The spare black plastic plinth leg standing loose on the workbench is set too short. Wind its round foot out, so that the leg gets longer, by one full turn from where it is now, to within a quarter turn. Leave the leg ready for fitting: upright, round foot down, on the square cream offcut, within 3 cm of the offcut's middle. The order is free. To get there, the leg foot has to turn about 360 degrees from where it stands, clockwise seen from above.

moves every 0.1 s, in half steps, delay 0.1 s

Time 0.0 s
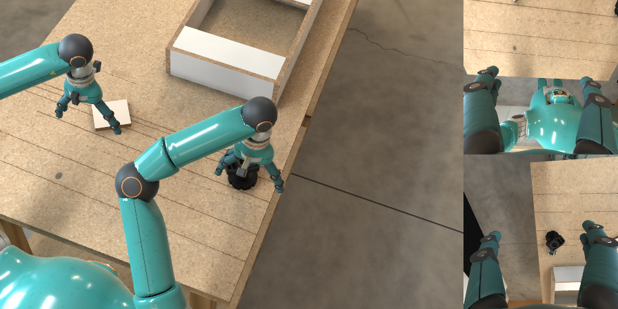C554 R532811458500600500407500536127t500425646i512574647m488574647e469788437 L435808493500600501593500463126t500575645i512426647m488426647e370780472

hold
R501506493 L513508501502502499500
R506516482503502501500 L536518502503506497500
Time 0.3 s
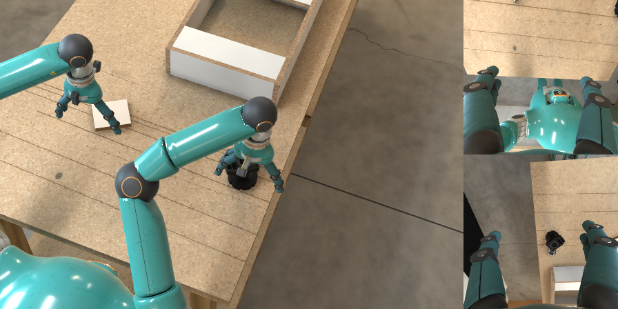C554 R532811458500600500407500536127t500425646i512574647m488574647e469788437 L435808494501600501593500463126t500575645i512426647m488426647e370780472

R511528469505502502500 L561532505505510496500
R514538457506504504500 L583542506508512492500
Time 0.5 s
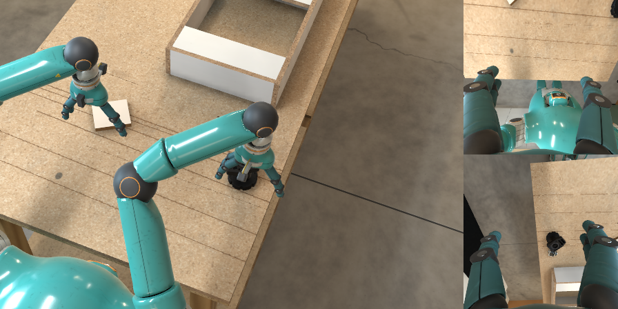C554 R533813455499600502407499537127t500425646i512574647m488574647e468788437 L440810494502600502592499461126t500575645i512426647m488426647e371780472

R516542450506504504500 L594548506510514492500
R516542450506504504500 L596548505509516490500e556508509
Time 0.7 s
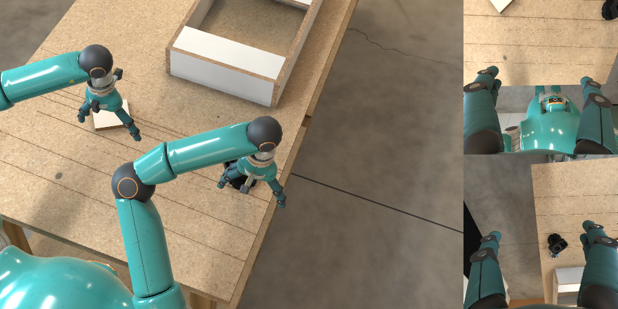C554 R534818450498600504408496538127t500425646i512574647m488574647e467788436 L450815495505600505590498456126t500575645i512426647m488426647e377781474

R514544451504504505500 L594550506511516489500e555510507
R514544451504504505500 L594550508511516489500e555514507
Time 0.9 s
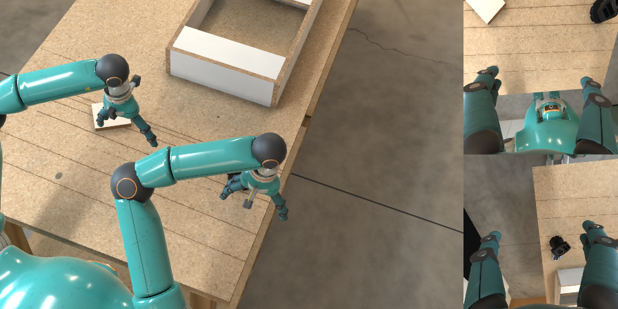C554 R536822445496600507408494540127t500425646i512574647m488574647e467788436 L460820495508599507587496451126t500575645i512426647m488426647e383782475

R516544450506504504500 L594552508511518489500
R516542450506504504500 L594550508512520488500
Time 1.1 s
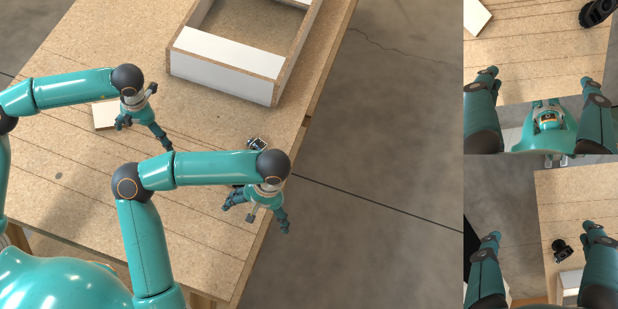C554 R537827440495599509409491541127t500425646i512574647m488574647e467788436 L470826496512599511584495445126t500575645i512426647m488426647e389783476

R514540455503504503500e518506512 L592552507512520486500
R511532465503502503500e520512517 L593552509513520486500
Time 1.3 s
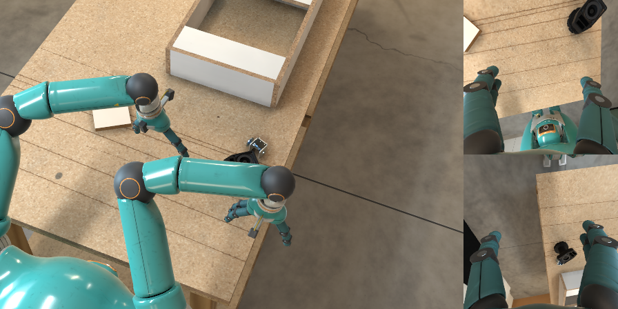C554 R539832434493599512410489542127t500425646i512574647m488574647e468787436 L481832497517598514579495439126t500575645i512426647m488426647e396786477

R509520479502512504500e516510513 L593554511513522486500
R502508490498530505500e511510511 L593556509515524485500
